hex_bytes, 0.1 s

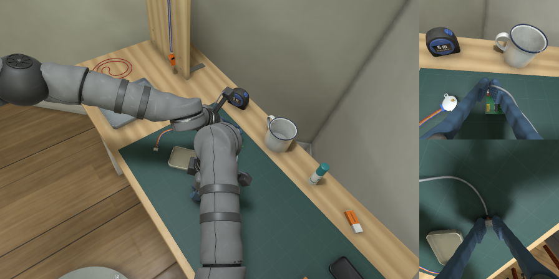R 15 699 316, -14 99 2, -15 0 -99, 14. L 130 665 507, 60 71 36, 51 1 -86, 2. Camera 1496, 6 81 58, 100 -7 0

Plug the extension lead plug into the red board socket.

800800800800800800912800800800800800800FF3
